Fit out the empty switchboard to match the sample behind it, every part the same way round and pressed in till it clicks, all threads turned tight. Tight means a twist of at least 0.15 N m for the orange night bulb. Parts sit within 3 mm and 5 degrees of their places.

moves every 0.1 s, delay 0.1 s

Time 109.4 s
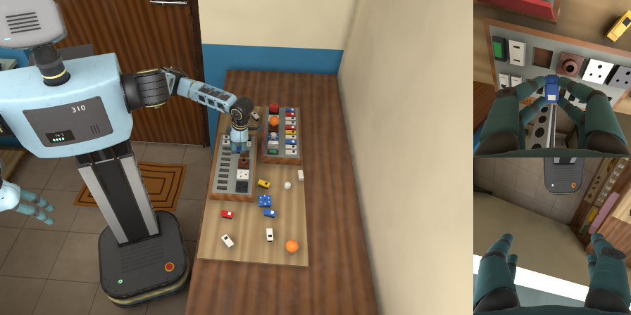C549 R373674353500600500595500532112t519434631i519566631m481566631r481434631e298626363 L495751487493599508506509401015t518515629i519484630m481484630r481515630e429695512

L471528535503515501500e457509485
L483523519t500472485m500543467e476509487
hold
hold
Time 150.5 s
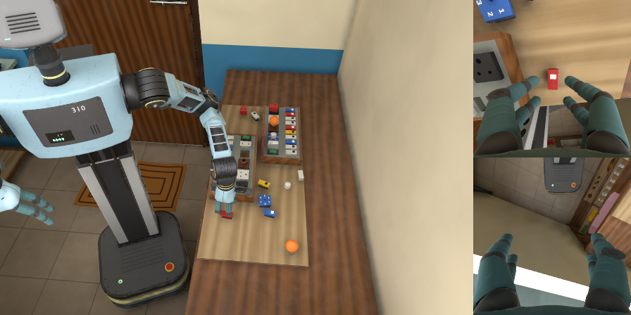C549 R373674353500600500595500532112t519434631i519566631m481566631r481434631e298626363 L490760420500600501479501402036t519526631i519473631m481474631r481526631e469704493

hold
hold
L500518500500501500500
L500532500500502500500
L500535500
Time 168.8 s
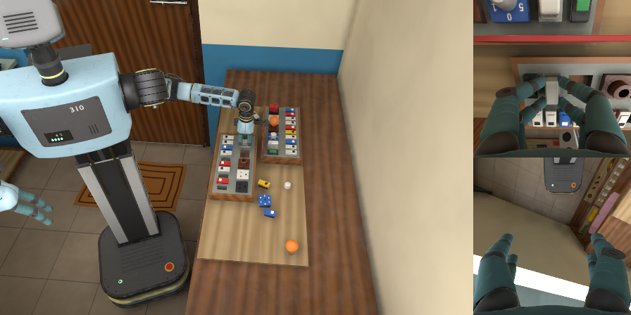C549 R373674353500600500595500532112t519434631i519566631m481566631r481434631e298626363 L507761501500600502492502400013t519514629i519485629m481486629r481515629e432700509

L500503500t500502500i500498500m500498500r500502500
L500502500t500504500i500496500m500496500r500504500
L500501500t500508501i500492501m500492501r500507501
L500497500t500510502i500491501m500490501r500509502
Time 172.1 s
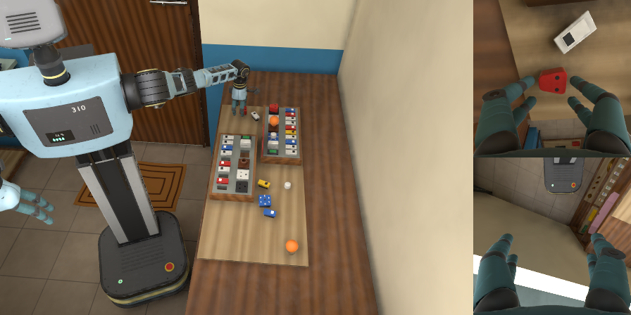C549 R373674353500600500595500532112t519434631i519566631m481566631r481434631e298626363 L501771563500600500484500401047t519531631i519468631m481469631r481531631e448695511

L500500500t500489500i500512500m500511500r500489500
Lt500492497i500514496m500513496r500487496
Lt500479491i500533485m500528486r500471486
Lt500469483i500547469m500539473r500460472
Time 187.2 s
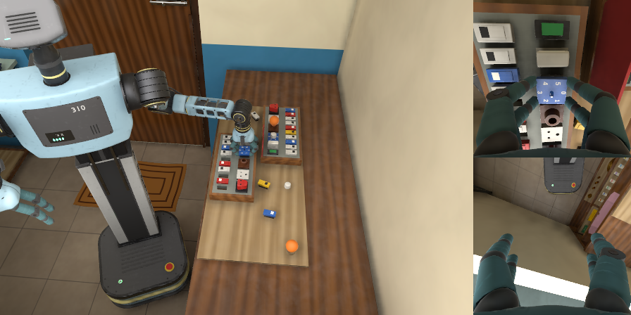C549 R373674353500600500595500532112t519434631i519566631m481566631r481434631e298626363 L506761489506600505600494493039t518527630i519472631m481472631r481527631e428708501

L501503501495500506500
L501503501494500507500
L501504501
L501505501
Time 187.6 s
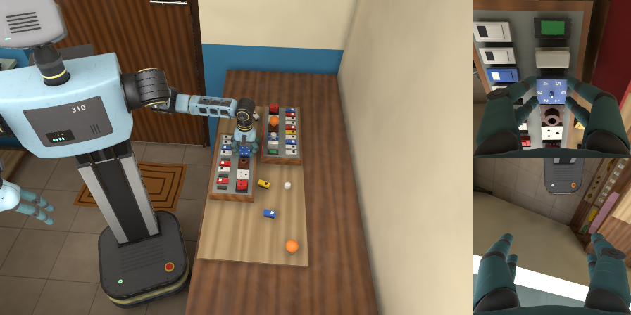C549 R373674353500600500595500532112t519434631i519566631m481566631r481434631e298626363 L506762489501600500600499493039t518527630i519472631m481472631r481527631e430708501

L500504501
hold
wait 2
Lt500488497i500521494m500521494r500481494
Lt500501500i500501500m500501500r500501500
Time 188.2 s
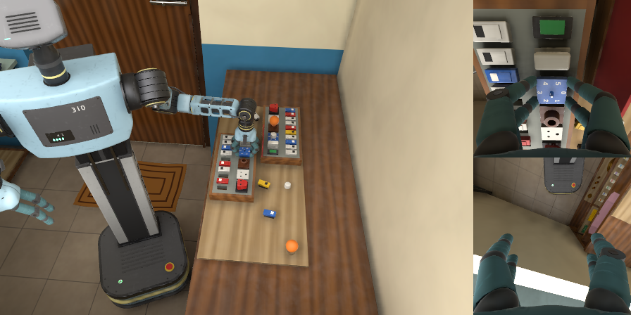C549 R373674353500600500595500532112t519434631i519566631m481566631r481434631e298626363 L506763489499600499600501493041t518528630i519471631m481471631r481528631e432708501

Lt500502500i500498500m500498500r500502500
L500501500t500503500i500496500m500496500r500504500
Lt500508500i500492500m500492500r500508500
Lt500509501i500492500m500492500r500509500
Lt500506501i500495500m500495500r500506500
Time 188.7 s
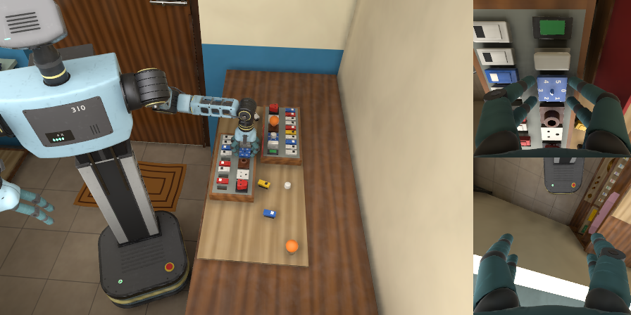C549 R373674353500600500595500532112t519434631i519566631m481566631r481434631e298626363 L506763489499600499600501493052t518534630i519466631m481466631r481534631e432708501

hold
L499497500
L499490501501500499500
L499487501t501488500i500512500m500512500r500488500
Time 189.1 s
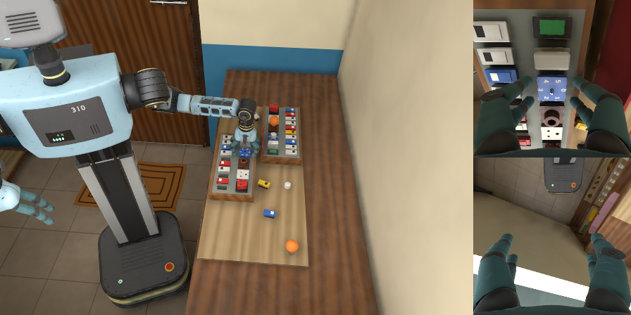C549 R373674353500600500595500532112t519434631i519566631m481566631r481434631e298626363 L506762489499600499600501493059t518538631i519463631m481463631r481538631e431708501

L499491501501500499500
Lt500488500i500512500m500512500r500488500
L500500500t500490500i500511500m500511500r500489500
L500502500t500491498i500513497m500513497r500487497
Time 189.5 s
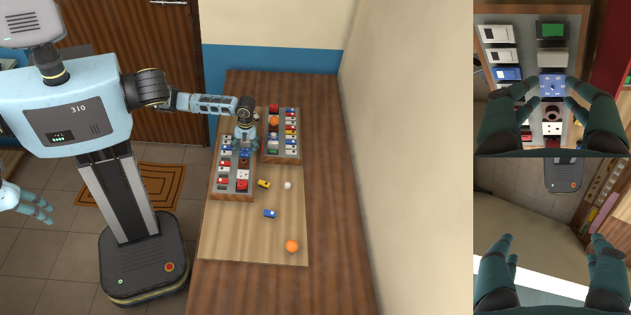C549 R373674353500600500595500532112t519434631i519566631m481566631r481434631e298626363 L506759489500600500600500493032t519524631i519475631m481475631r481525631e431707502

Lt500496500i500504500m500504500r500496500
L500506501t500492498i500511497m500511497r500490497
L500513501t500483493i500524489m500524489r500476490
L500517500t500496499i500507498m500507498r500494499
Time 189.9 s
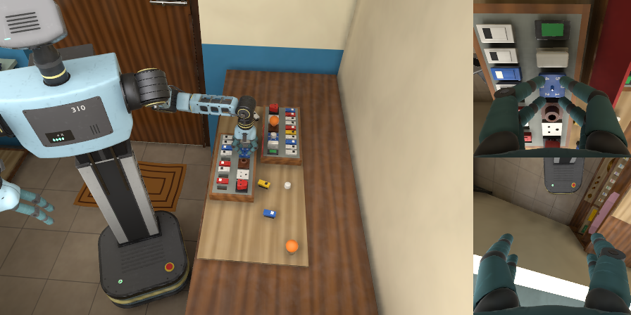C549 R373674353500600500595500532112t519434631i519566631m481566631r481434631e298626363 L506760489500600500600500493015t519516630i519485630m481485630r481516629e431707502

L500516500t500506502i500492503m500492503r500507503
L500512500
Lt500513505i500487505m500487505r500513505
Lt500513505i500486505m500486505r500513505
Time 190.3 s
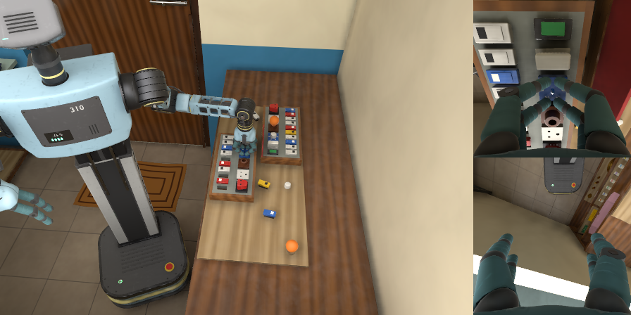C549 R372674353500600500595500532112t519434631i519566631m481566631r481434631e298626363 L506762489501600500600499493004t519511628i519491627m481491627r481510628e431708502

L501512500500500501500t500515505i500484505m500484505r500515505
Lt500516505i500483505m500483505r500517505
Lt500517505i500482505m500482505r500518505
Lt500517505i500483505m500482505r500518505
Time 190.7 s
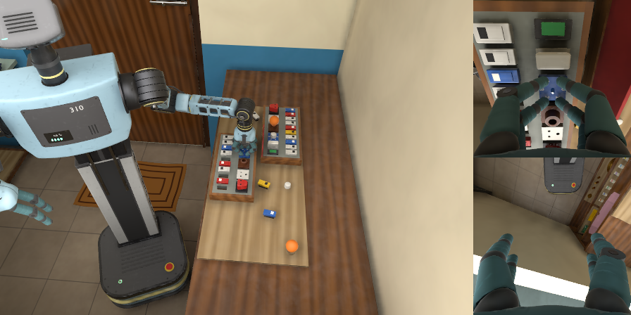C549 R372674353500600500595500532112t519434631i519566631m481566631r481434631e298626363 L506762489501600501600499492012t519514629i519486629m481487629r481514629e431708502

L501507500t500521504i500478504m500477504r500522504
L501496500t500522503i500477503m500477503r500522503e500501499
L503484497499498501500t500522501i500476501m500476502r500523501e503501499
L507471491500494501500t500510499i500497499m500498499r500513500e511499501
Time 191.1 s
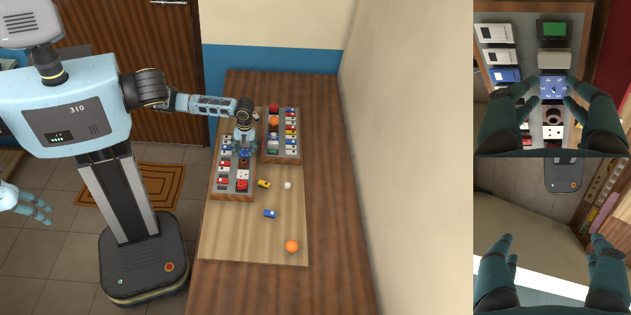C549 R373674353500600500595500532112t519434631i519566631m481566631r481434631e298626363 L506761489501600500600499493055t519536633i519465633m481464633r481534633e431708501

L512463476500485500500t500493498i500508498m500508498r500496498e523494506
L519466456500474500500t500488499i500511499m500511499r500489499e540490508
L525475438500464500500t500490499i500508499m500508499r500489499e554488506
L528485426500458501500e562488500
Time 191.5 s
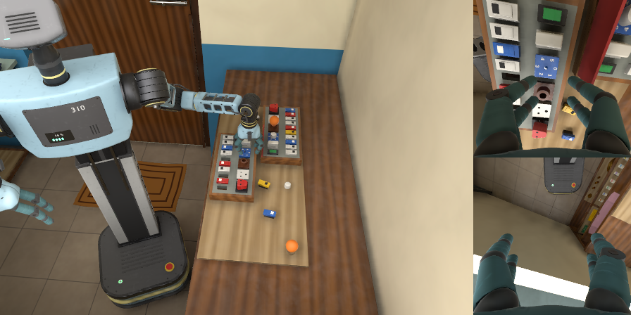C549 R373674353500600500595500532112t519434631i519566631m481566631r481434631e298626363 L512750478501600501599499516040t519528631i519472631m481472632r481530632e441706504

L526493420499454501500e565490490
L522497417499453500500e566488484
L519500416499452500500r500499500e565488476
L519502415499451500500e561493464
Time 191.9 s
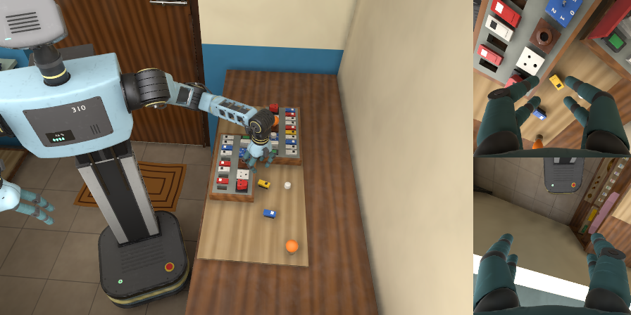C549 R373674353500600500595500532112t519434631i519566631m481566631r481434631e298626363 L520748452500600501579500561037t519526631i519473631m481474631r481527631e462702500

L520508417499451500500e557495457
L521519422499453500500e547500449
L519528436499462499500
L513534456499474499500
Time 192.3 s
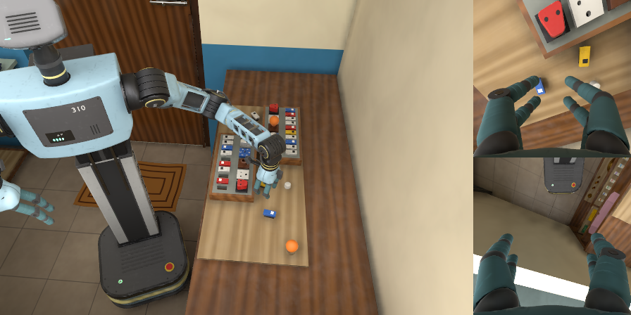C549 R373674353500600500595500532112t519434631i519566631m481566631r481434631e298626363 L526752430499600501544500590037t519526631i519473631m481474631r481526631e475702490

L507530476499485499500
L503520489
hold
L500505499499499499500
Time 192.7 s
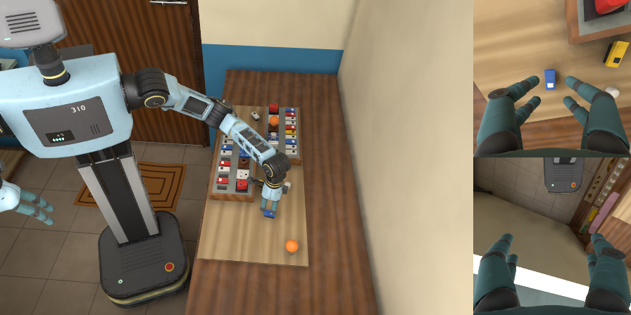C549 R373674353500600500595500532112t519434631i519566631m481566631r481434631e298626363 L529760422499600501528499596037t519526631i519473631m481474631r481526631e480703480

hold
hold
hold
L500517499500499500500
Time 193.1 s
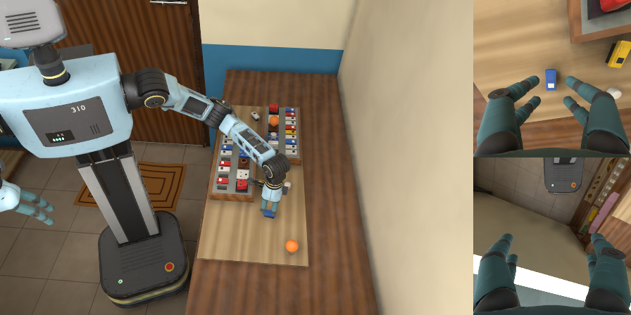C549 R373674353500600500595500532112t519434631i519566631m481566631r481434631e298626363 L529760421500600500527500596037t519526631i519473631m481474631r481526631e480704480

L500531498500498500500
L500534498
L500526499
L500515500
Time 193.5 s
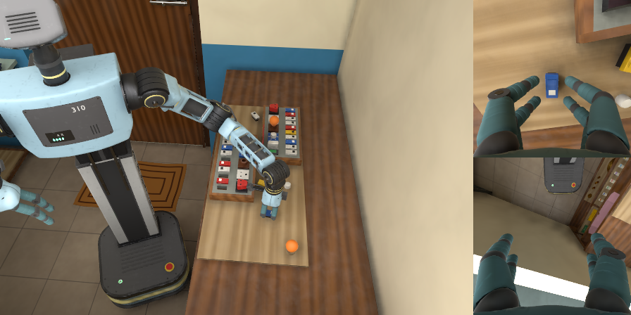C549 R374674353500600500595500532112t519434631i519566631m481566631r481434631e298626363 L530769421499600500526500597037t519526631i519473631m481474631r481526631e479705477

Lt500494500i500506500m500506500r500494500
Lt500488500i500512500m500512500r500488500
Lt500491500i500509500m500509500r500491500
Lt500492498i500514496m500514496r500486496
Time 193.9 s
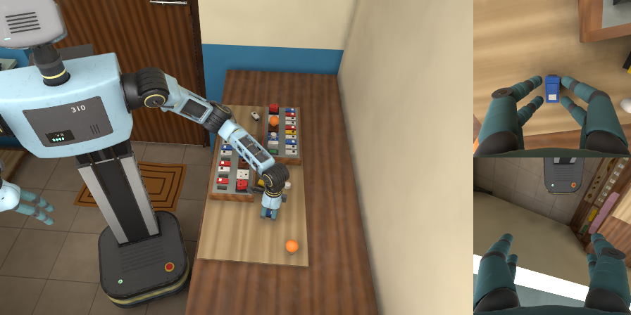C549 R373674353500600500595500532112t519434631i519566631m481566631r481434631e298626363 L530771421500600500526500597022t519519631i519480631m481480631r481520631e479706477

Lt500481491i500530485m500529485r500470485
L499500500t500471483i500542471m500542471r500457470
Lt500470482i500543469m500543469r500457468
Li500543468m500543468r500457468
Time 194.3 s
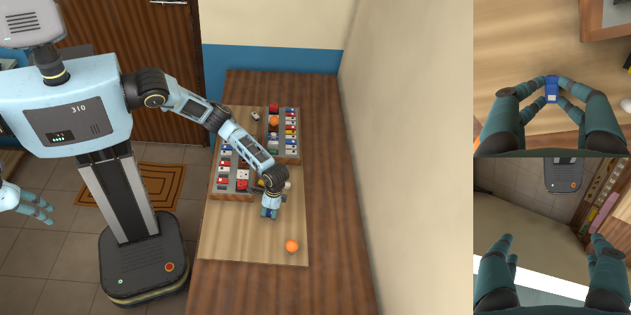C549 R373674353500600500595500532112t519434631i519566631m481566631r481434631e298626363 L529771421500600500526500597015t519515629i519484630m481484630r481515630e479706477

Lm500543467
L499498501i500544467
L499485501500501500500
L496468503499506500500
L488452507499522500500
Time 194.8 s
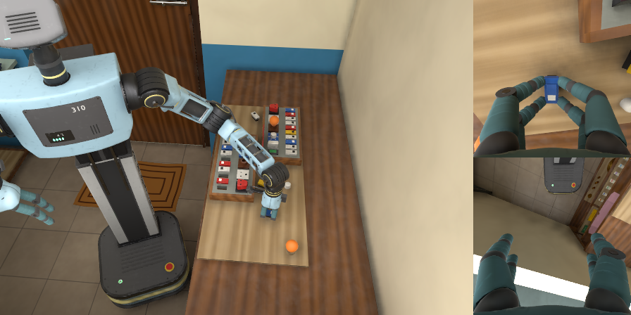C549 R373674353500600500595500532112t519434631i519566631m481566631r481434631e298626363 L529769421500600500526500597015t519515629i519484630m481484630r481515630e479706477

L479445513498539500500
L470454518498556500500
L464469521497567501500e491480539
L460484522497573502500
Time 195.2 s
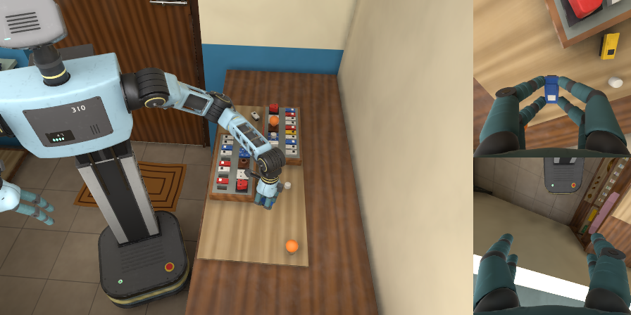C549 R373674353500600500595500532112t519434631i519566631m481566631r481434631e298626363 L523753424501600498563501578015t519515629i519484630m481484630r481515630e478698490

L459493522498576503500
L460498523498577503500
L460500523498577503500e489480528
L460501523499577504500e485488523
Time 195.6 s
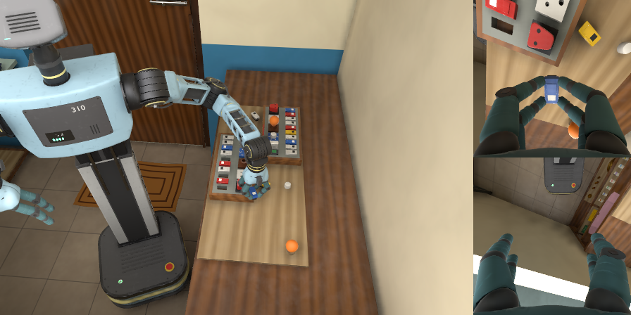C549 R373674353500600500595500532112t519434631i519566631m481566631r481434631e298626363 L511750431496600497600504508015t519515629i519484630m481484630r481515630e474692500

L459501523499576504500e480496519
L459501522500576504500e479500515
L459502522501576504500e480499515
L459506522502576504500e479500513
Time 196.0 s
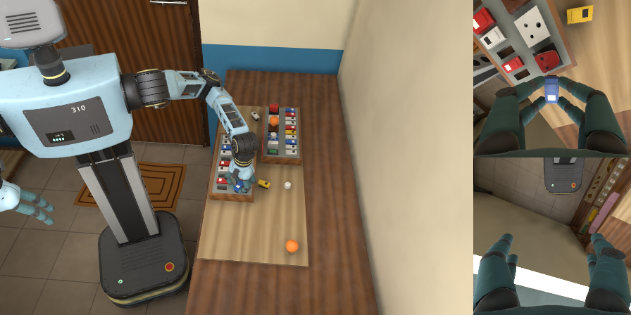C549 R373674353500600500595500532112t519434631i519566631m481566631r481434631e298626363 L499750437492600500579507439015t519515629i519484630m481484630r481515630e469691505

L461512521502573504500e480499512
L468521517502559503500e484499509
L477526512502541502500e488502505
L487522507501523501500e493503502
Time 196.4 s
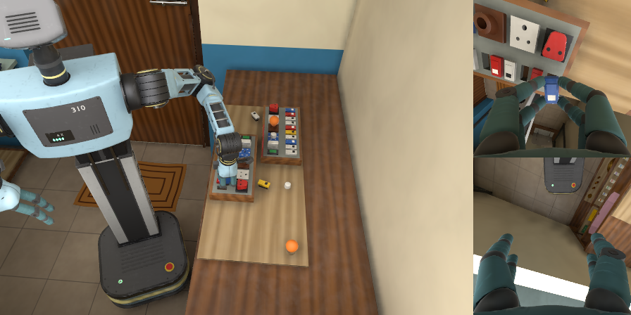C549 R373674353500600500595500532112t519434631i519566631m481566631r481434631e298626363 L487753443492599509513510401015t519515629i519484630m481484630r481515630e463691509

Le495503501
hold
hold
hold
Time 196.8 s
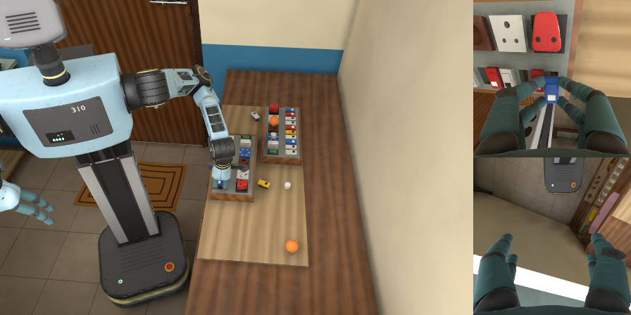C549 R373674353500600500595500532112t519434631i519566631m481566631r481434631e298626363 L484758445494599512493511401015t519515629i519484630m481484630r481515630e461692509

Lt500472484r500458468
L500502501
L500504500500501501500
L500507500
L500508500
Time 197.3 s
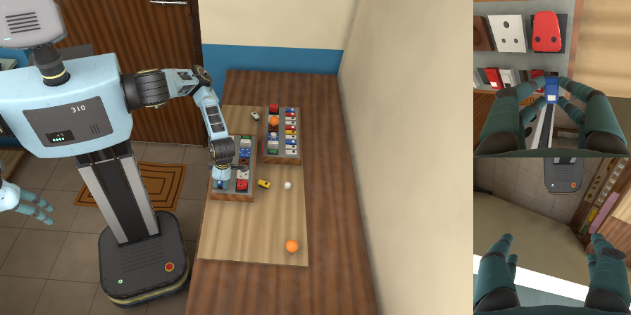C549 R373674353500600500595500532112t519434631i519566631m481566631r481434631e298626363 L484759445493599512493511401015t519515629i519484630m481484630r481515630e461692509

L500508500500501500500
L501506499
L502504497
L501503498496500498500e492503502
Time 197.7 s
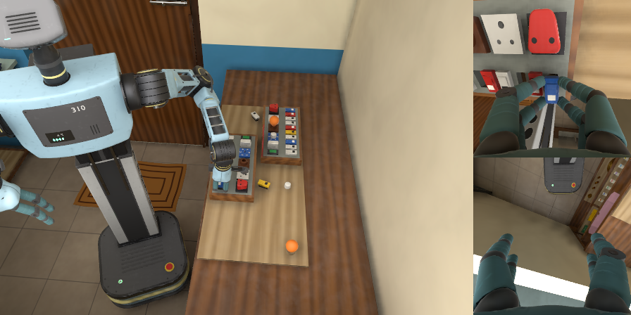C549 R373674353500600500595500532112t519434631i519566631m481566631r481434631e298626363 L484761445493599512492511401015t519515629i519484630m481484630r481515630e462692508

L500503500493500497500e481503507
L498503502491500495500e471502511
L498503503491500495500e468502511
L498503502493500496500e472504507
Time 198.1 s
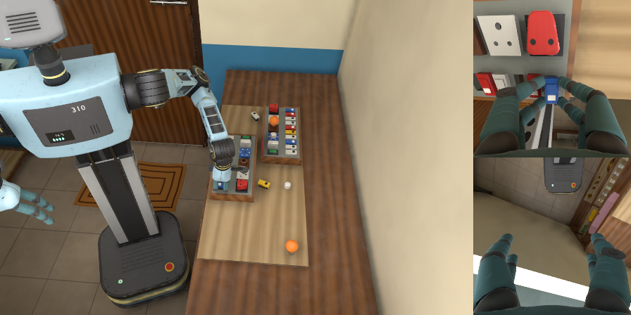C549 R373674353500600500595500532112t519434631i519566631m481566631r481434631e298626363 L484762445496600506492505400015t519515629i519484630m481484630r481515630e455693511

L499503502
L499502501e487505501
hold
hold
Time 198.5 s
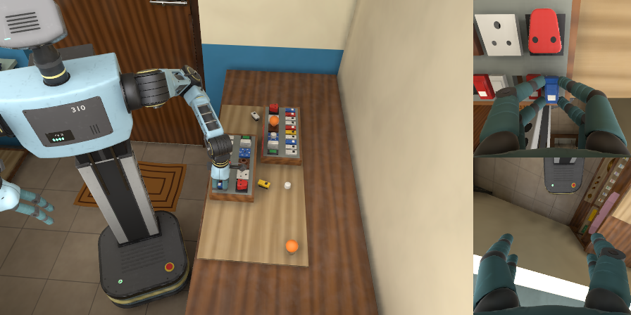C549 R373674353500600500595500532112t519434631i519566631m481566631r481434631e298626363 L484762445499600501492501400015t519515629i519484630m481484630r481515630e451694511

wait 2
L499501500
L499500500t500479489i500536477m500536477r500465478
Lt500492497i500514495m500514495r500487495
Lt500501500i500499500m500499500r500501500
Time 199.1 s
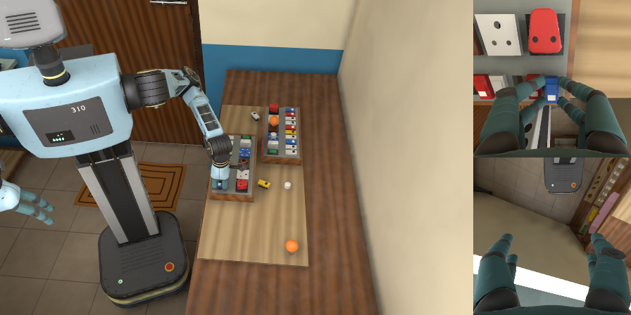C549 R373674353500600500595500532112t519434631i519566631m481566631r481434631e298626363 L484762445499600501492501400015t519515629i519484630m481484630r481515630e450695511

Lt500503500i500497500m500497500r500503500
Lt500504500i500495500m500495500r500504500
L500501501t500508500i500492500m500492500r500508499
Lt500508501i500490501m500491501r500508500
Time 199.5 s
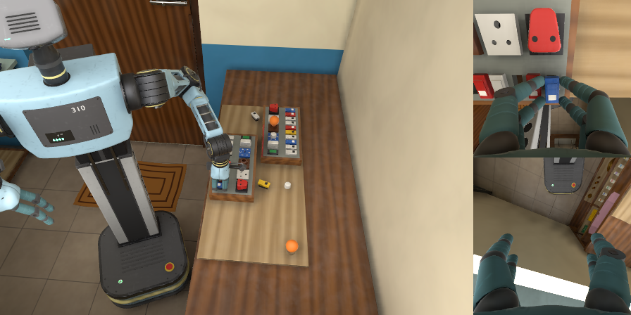C549 R373674353500600500595500532112t519434631i519566631m481566631r481434631e298626363 L484762445499600501492501400022t519519630i519481630m481481630r481520631e450694511

Lt500505501i500490501m500491500r500505500
L500500501i500490502
L500494502i500489501m500495500
L501488502499500499500t500495501i500500502m500504501r500495501e492501501
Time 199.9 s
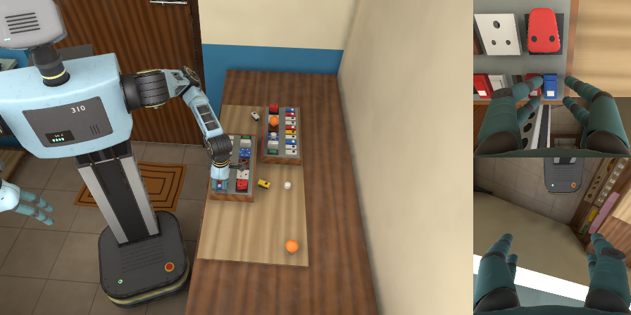C549 R373674353500600500595500532112t519434631i519566631m481566631r481434631e298626363 L484762445499600501492501400031t519526631i519479630m481473631r481525631e450694511

L501489502t500489500i500509501m500510500r500489500e491502501
Lt500488500i500511500m500511500r500488500
L500499500t500494500i500512500m500512500r500489500
L500502500t500495500i500506500m500510500r500495500
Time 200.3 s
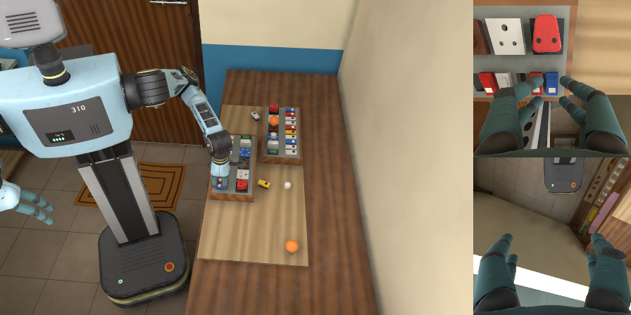C549 R373674353500600500595500532112t519434631i519566631m481566631r481434631e298626363 L484758445500600500492500400016t519515631i519483631m481480631r481516631e447695512

Li500505500m500505500r500497500
Lt500499500i500502500m500501500
L499502501t500494498i500509497m500508497r500490497
L499504501t500499500i500501500m500501500r500499500
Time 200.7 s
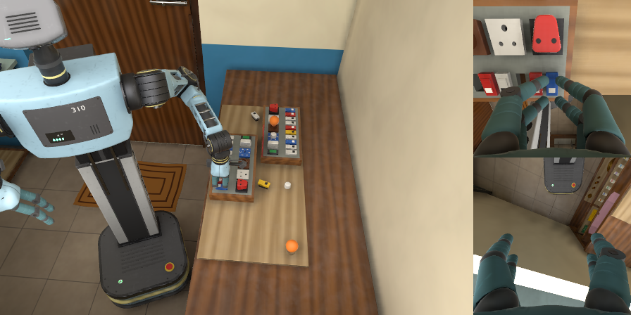C549 R373674353500600500595500532112t519434631i519566631m481566631r481434631e298626363 L484759445500600500492500400008t519512631i519488631m481487631r481512631e447695512

L499511501t500495498i500508497m500507497r500493497
L500518500t500502501i500497501m500499501r500504501
L500520500
L500517500
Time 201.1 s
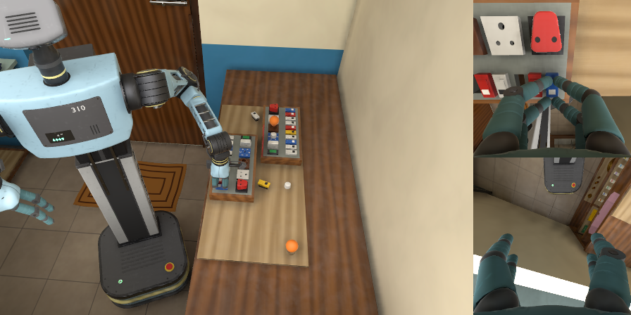C549 R373674353500600500595500532112t519434631i519566631m481566631r481434631e298626363 L484761445500600500492500400000t519509630i519493630m481491629r481507629e447695511

Li500494503m500497502r500505502
Li500493504
Li500492504m500497502r500504502
Lt500503501m500496502r500505502
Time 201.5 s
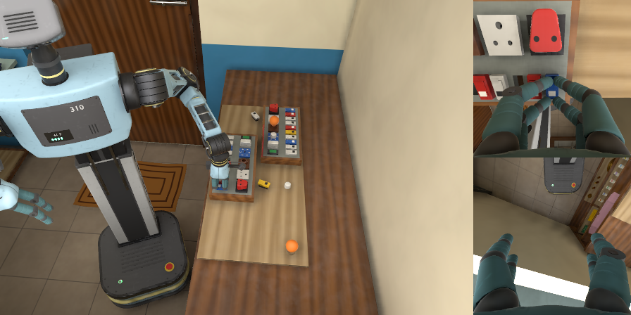C549 R373674353500600500595500532112t519434631i519566631m481566631r481434631e298626363 L484762445501600500492500400000t519509630i519493628m481491630r481508630e448695511

Li500491505
Lt500503502i500490506m500496503r500506503
L501513501t500508502i500484506m500490503r500511503
L501503501t500510502i500482506m500489503r500513503
L502491501t500513502i500478506m500486503r500516503
L511480502t500515500i500464504m500474502r500523501e501500499
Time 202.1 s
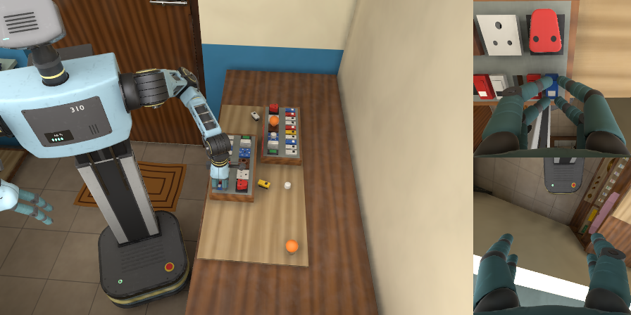C549 R373674353500600500595500531112t519434631i519566631m481566631r481434631e298626363 L484761445500600500492500400014t519518632i519488631m481484632r481518632e448695511

L524472504t500510499i500473501m500484499r500512499e501507494
L543475507t500505499i500493498m500493499r500505499e512510488
L562485510i500506498m500501499r500499499e526509485
L577493511e539504483
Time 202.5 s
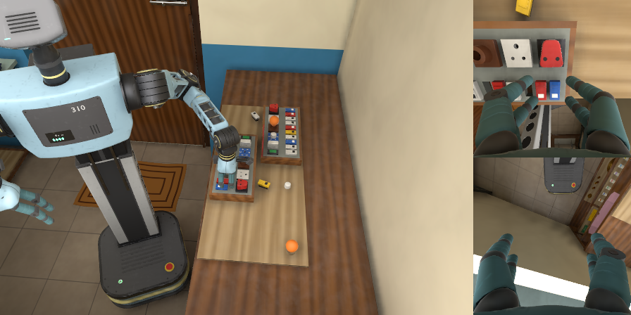C549 R373674353500600500595500532112t519434631i519566631m481566631r481434631e298626363 L495754447500600500492500400045t519528631i519467632m481470632r481529632e451698509

L584497512i500506499e545500481
L586498513e548496479
L585500513e548493476
L584506513m500501500e548492472
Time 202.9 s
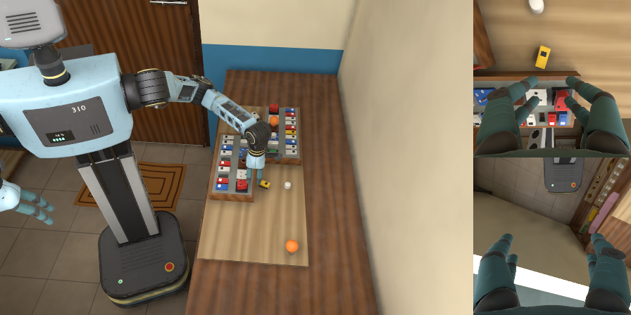C549 R374674353500600500595500532112t519434631i519566631m481566631r481434631e298626363 L518753451498600500492500400040t519528631i519472631m481471632r481528631e462698504

L578514512e546487472
L559523510e536490476
L538528507
L518523504
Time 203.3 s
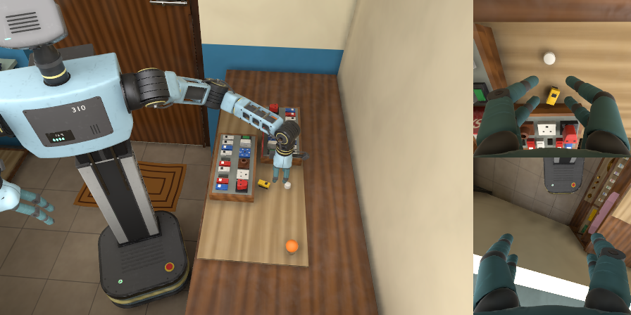C549 R374674353500600500595500532112t519434631i519566631m481566631r481434631e298626363 L541758455498600500492499400039t519528631i519472631m481472632r481528631e477695496

hold
hold
L500503501
hold
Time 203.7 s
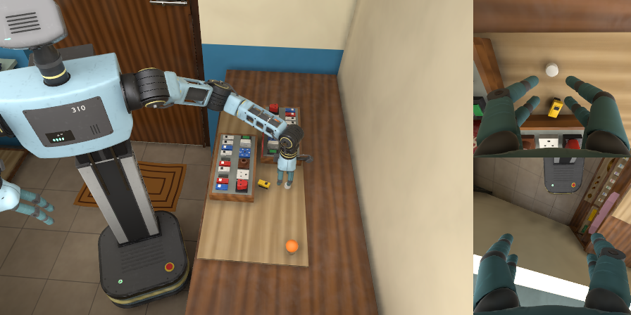C549 R373674353500600500595500532112t519434631i519566631m481566631r481434631e298626363 L544762455499600500492500400039t519528631i519472631m481472632r481528631e479694493

hold
L500517501
L501532501
L501535501
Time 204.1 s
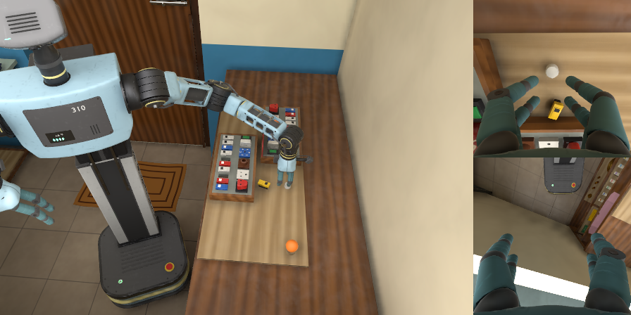C549 R373674353500600500595500532112t519434631i519566631m481566631r481434631e298626363 L544765455500600500492500400039t519528631i519472631m481472632r481528631e479695493

L500527500
L500515500
Lt500494500i500506500m500507500r500494500
Lt500488500i500512500m500513500r500488500
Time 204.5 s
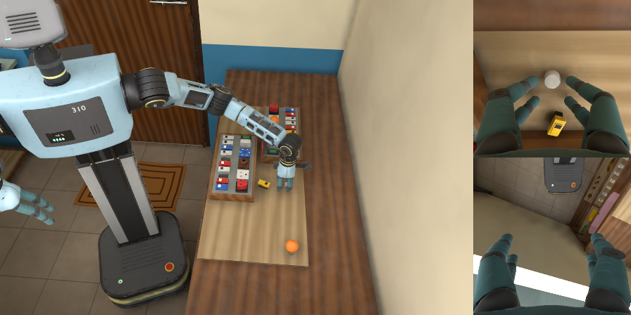C549 R374674353500600500595500532112t519434631i519566631m481566631r481434631e298626363 L545773455499600500492500400039t519528631i519472631m481472632r481528631e480697490

Li500512500r500488500
Lt500491497i500513496m500514495r500486496
L499500500t500481491i500529486m500529485r500471486
Lt500471483i500542471m500539472r500461473
